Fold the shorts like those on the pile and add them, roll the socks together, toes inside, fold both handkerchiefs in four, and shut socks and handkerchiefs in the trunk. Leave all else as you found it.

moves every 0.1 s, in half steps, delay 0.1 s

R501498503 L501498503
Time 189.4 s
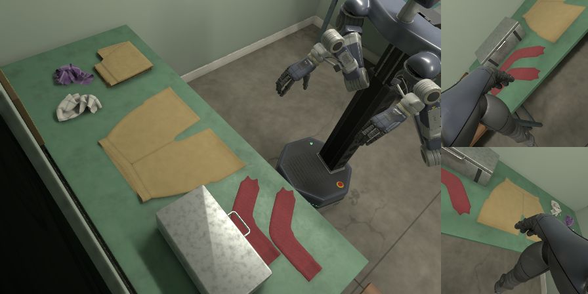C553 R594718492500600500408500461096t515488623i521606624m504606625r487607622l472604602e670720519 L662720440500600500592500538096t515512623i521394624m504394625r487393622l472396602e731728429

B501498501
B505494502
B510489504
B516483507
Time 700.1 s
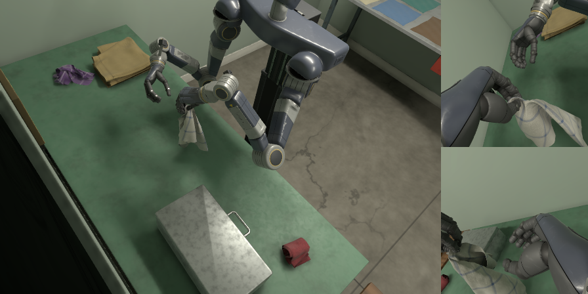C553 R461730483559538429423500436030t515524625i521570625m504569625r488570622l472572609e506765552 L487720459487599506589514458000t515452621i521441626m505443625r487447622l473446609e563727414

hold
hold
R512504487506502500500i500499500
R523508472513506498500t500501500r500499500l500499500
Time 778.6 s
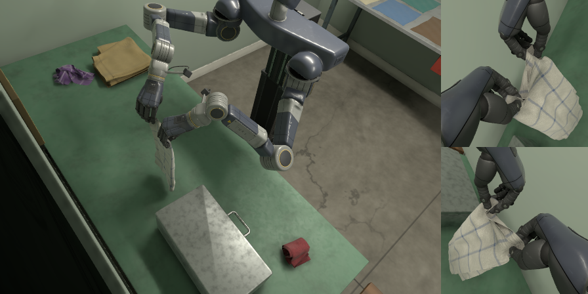C553 R456718441489598484481483403000t514549621i520558626m504553623r487550622l472553609e448685550 L473720420481598493598519500000t517453621i520442626m504445625r487450622l472447609e568721409

R480500492 L481504491499498499500
R481502494 L481504491
R481502494 L481504491
R480502492 L483506492
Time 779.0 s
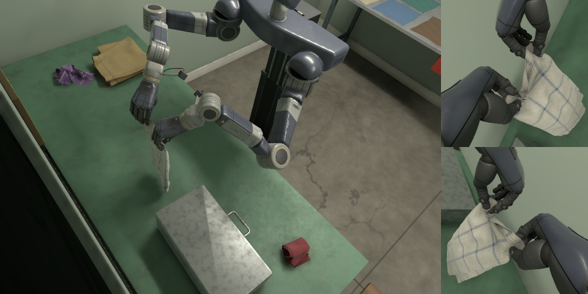C553 R451718439488598485480483404000t514549621i520558626m504553623r487550622l472553609e448686548 L468721418483598491598518502000t517453621i520442626m504445625r487450622l472447609e565720409

R480502492 L483506492
R480502492 L481506491
R480504492e501502490 L481506491
R483506492e501500493 L483506492
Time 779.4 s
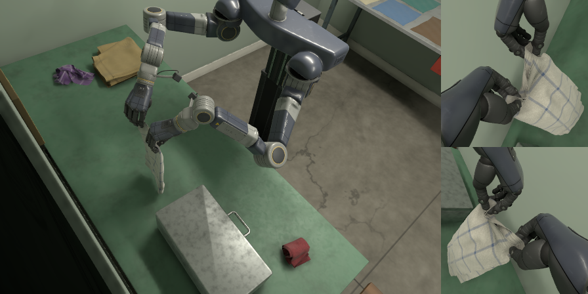C553 R446719437488598485480483404000t514549621i520558626m504553623r487550622l472553609e448687547 L463723416483598491598518502000t517453621i520442626m504445625r487450622l472447609e562719410

R491502498e501500493 L490504496
R499498501e500504500
hold
hold
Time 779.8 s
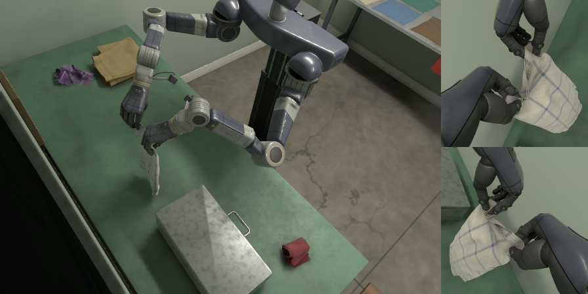C553 R444720435488598485480482404000t514549621i520558626m504553623r487550622l472553609e448687546 L460724415483598491598518502000t517453621i520442626m504445625r487450622l472447609e560719410

hold
hold
Le492512509
Le478528524
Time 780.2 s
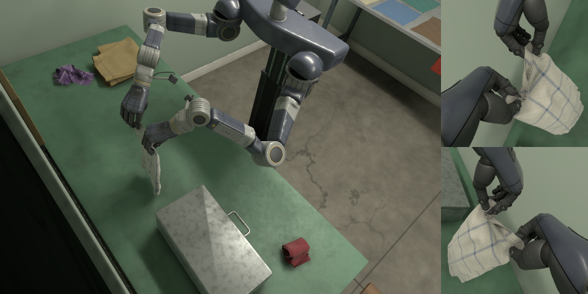C553 R444720436488598485480482404000t514549621i520558626m504553623r487550622l472553609e448687546 L461724415482598491598518502000t517453621i520442626m504445625r487450622l472447609e561719410

Le472538534
Le469536537
Le469534540
Le468530541
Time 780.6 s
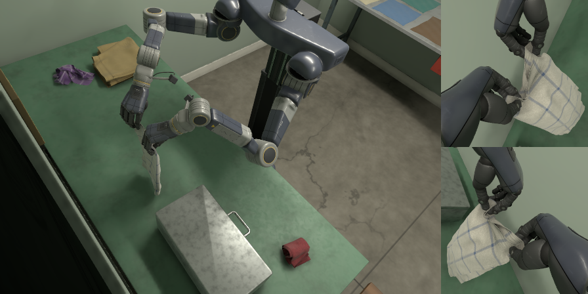C553 R444720436488598485480482404000t514549621i520558626m504553623r487550622l472553609e448687546 L460723415482598491598518502000t517453621i520442626m504445625r487450622l472447609e556726417

Le468526541
Re500516494 L503500500e475520534
Re501544487 Le487508518
Re505566477
